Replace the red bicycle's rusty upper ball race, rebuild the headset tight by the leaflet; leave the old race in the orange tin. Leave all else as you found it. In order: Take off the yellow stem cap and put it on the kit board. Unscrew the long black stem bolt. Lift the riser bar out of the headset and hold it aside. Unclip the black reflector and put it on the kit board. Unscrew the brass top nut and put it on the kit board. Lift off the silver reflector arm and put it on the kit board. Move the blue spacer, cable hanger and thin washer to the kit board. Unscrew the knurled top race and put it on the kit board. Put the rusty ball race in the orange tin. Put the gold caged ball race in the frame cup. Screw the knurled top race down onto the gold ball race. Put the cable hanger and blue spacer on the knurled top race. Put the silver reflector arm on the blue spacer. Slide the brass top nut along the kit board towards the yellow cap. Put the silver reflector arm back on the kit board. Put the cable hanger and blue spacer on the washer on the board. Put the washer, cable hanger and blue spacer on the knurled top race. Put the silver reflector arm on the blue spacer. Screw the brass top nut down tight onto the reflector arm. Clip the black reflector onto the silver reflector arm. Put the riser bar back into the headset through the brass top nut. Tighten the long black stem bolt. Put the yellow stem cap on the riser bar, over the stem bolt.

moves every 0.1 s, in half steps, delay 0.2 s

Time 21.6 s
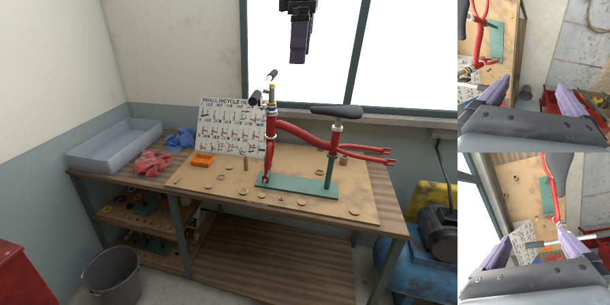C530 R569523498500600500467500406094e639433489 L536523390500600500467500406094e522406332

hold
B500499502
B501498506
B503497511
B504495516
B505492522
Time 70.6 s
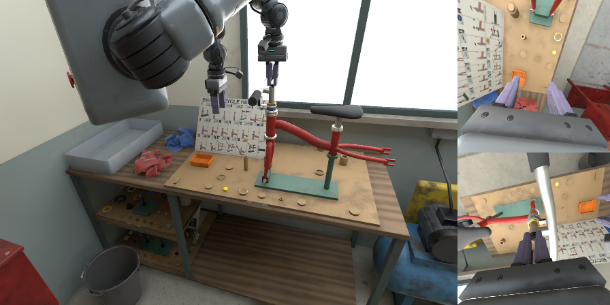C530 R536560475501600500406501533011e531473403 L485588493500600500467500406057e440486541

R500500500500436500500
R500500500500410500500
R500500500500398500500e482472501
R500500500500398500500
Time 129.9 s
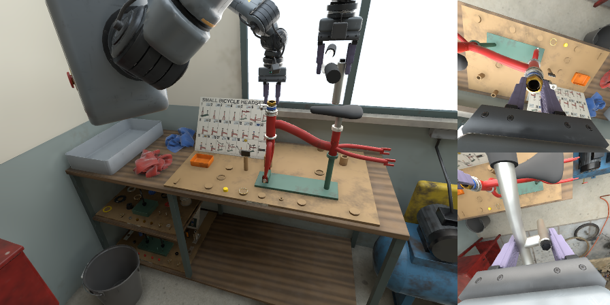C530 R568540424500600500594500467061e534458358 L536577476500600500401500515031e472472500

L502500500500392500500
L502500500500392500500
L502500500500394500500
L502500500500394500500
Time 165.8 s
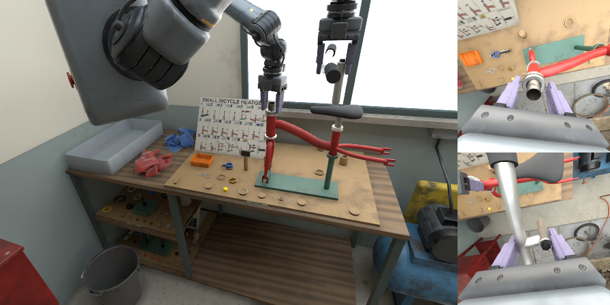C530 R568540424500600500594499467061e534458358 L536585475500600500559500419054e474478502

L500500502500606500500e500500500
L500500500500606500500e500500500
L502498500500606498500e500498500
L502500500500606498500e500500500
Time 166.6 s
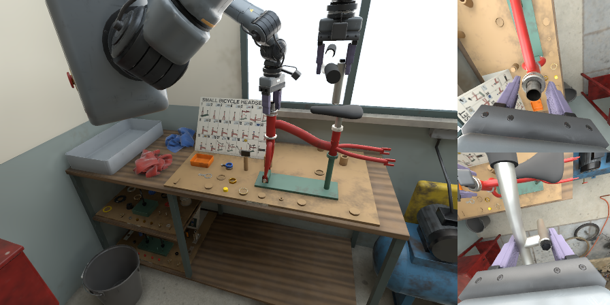C530 R568540424500600500594500467061e534458358 L536585475500600500417500444054e474477501

L500500500500606500500e500500500
L502500500500606500500e500498498
L502500500500600500500
L500500500500562500500
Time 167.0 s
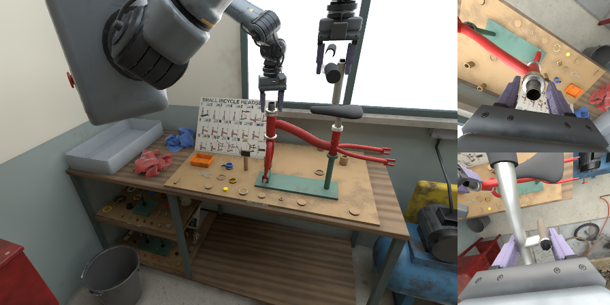C530 R568540424500600500594500467061e533458358 L536585475500600500402500522054e474477501

L500500500
L502500500500502500500
L502500500500500500460
L500500500500500500460
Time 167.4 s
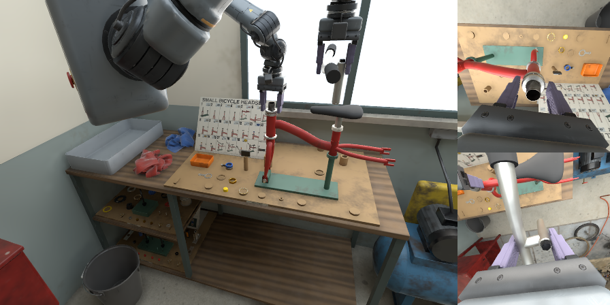C530 R568540424500600500594500467061e534458358 L536585475500600500412500547054e474476500

L500500500500500500460
hold
L500498500500500500460
L500498500500500500490
L500498500500500500490
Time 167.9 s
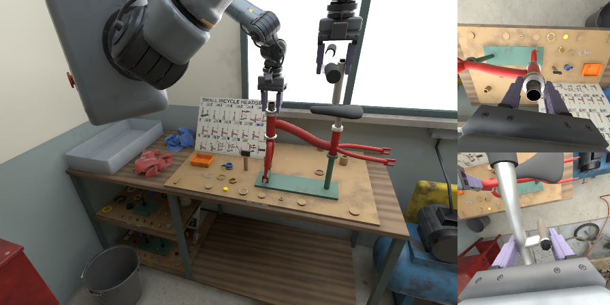C530 R568540424500600500594500467061e533458358 L536585475500600500412500548045e474476500

L500498500500500500490
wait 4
L500498500500484500500
L502498500500464500500
L502498500500434500500
L502498500500410500500
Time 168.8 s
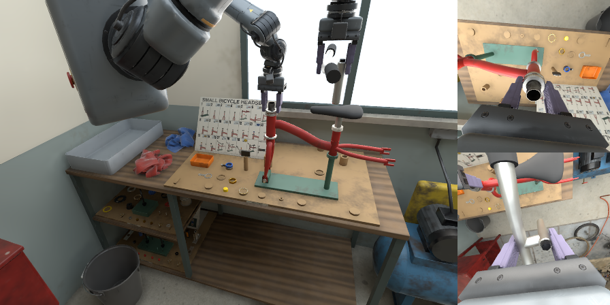C530 R568540424500600500594500467061e534458358 L536585475500600500407500536045e474477501

L500498500500400500500
L500498500500396500500
L500498500500396500500
L500498500500398500500
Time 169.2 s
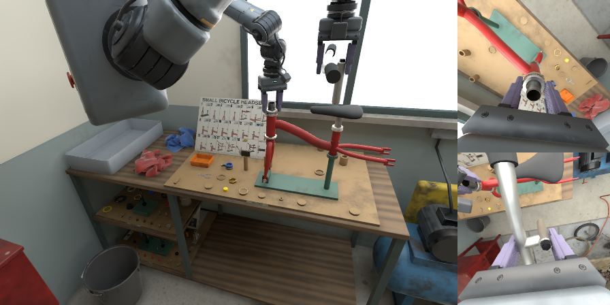C530 R568540424500600500594500467061e533458358 L536585475500600500407500464045e475483505

L500498500500398500500
L500498500500396500500
L500498500500396500500
L500498500500396500500e500520510
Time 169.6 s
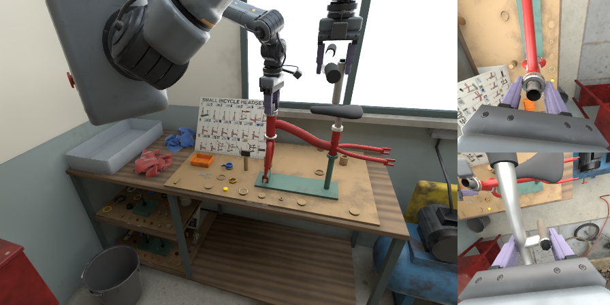C530 R568540424500600500594500467061e533458358 L536585475500600500459500409045e475489509

L500498500500396500500e500504502
L500498500500396500500e500494498
L500498500500398500500e500498500
L500498500500398500500e500500500
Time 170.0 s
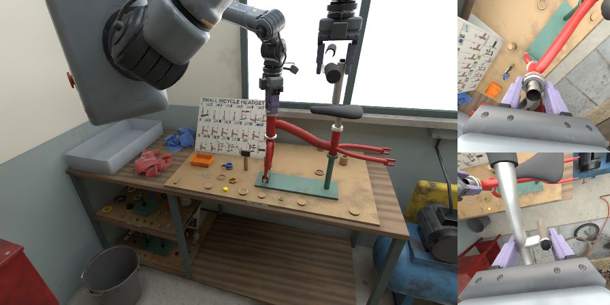C530 R568540424500600500594499467061e534458358 L536585475500600500536500407045e475491510

L500498500500396500500e500504502
L500498500500396500500e500496498
L500498500500396500500
L500498500500396500500e500498500
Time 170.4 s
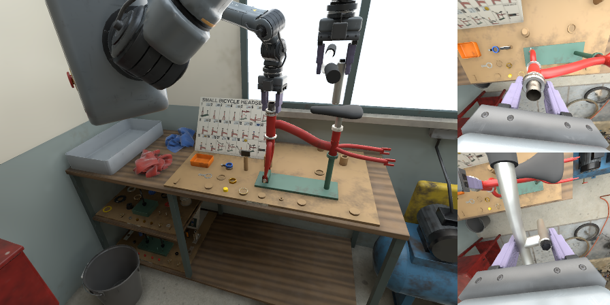C530 R568540424500600500594500467061e534458358 L536585475500600500591500460045e475491510

L500498500500396500500e500494498
L500498500500396500500e500494498
L500498500500396500500e500502500
L502498500500396500500e500500500
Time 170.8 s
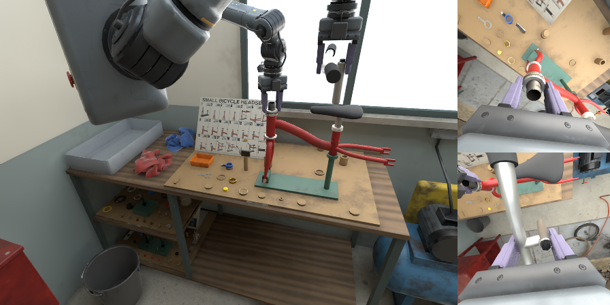C530 R568540424500600500594500467061e534458358 L536585475500600500593500537045e475491510

L502498500500396500500e500496498
L502498500500396500500e500500500
L502498500500396500500e500500500
L502498500500396500500e500500500
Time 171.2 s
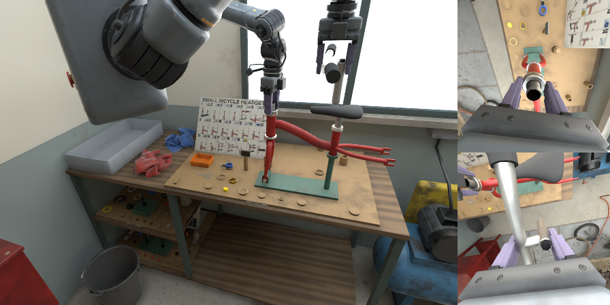C530 R568540424500600500594500467061e534458358 L536585475500600500540500592045e475491510

L502498500500398500500
L502498500500404500510
L502498500500440500500
L502498500500478500500
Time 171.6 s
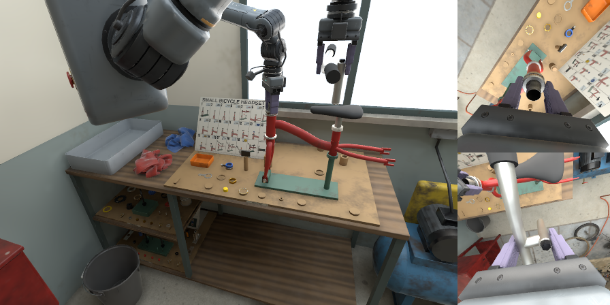C530 R568541424500600500594500467061e534458358 L536585475500600500465500594045e475494511

hold
L500500500500508500500
L498500500500546500500e500480492
L500500500500586500500
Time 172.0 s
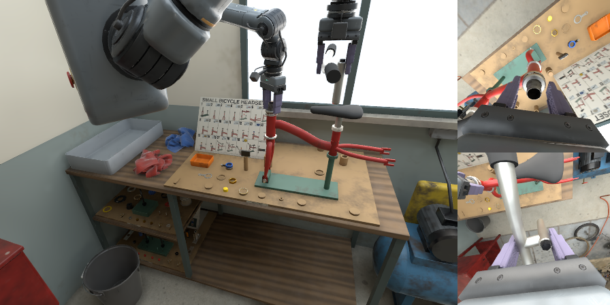C530 R568540424500600500594500467061e534458358 L536585475500600500458500591055e475495511

L500500500500604500500
L500500500500606500500
L502498500500606500500e499470486
L500500500500606500500
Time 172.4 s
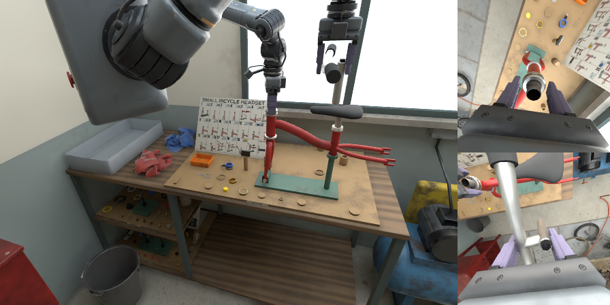C530 R568540424500600500594500467061e534458358 L536585475500600500528500596055e475489509

L500500500500606500500
L502500500500606500500e499472482
L502498500500606500500
L500498500500606500500e497468480
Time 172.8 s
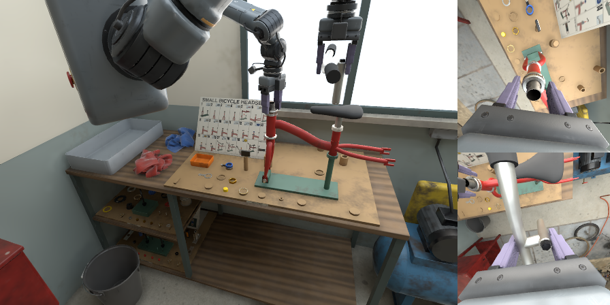C530 R568540424500600500594500467061e534458358 L536585475500600500589500546055e475483505

L500500500500606500500
L500500500500606500500e499484488
L502500500500606500500e498496498
L502498500498606500500e498498502
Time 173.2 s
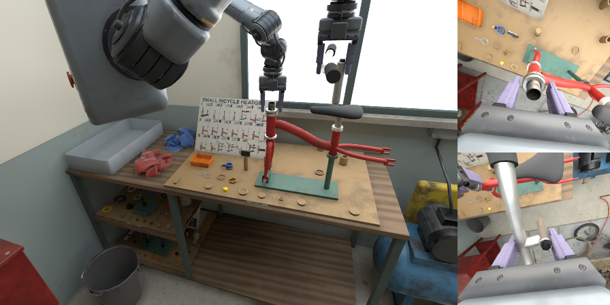C530 R568540424500600500594500467061e534458358 L536585475500600500595500467055e474478501

L500498500498606500500e498498502
L500500502500606498500e500502504
L500500502500606498500e500498500
L502500500500606500500e500496496
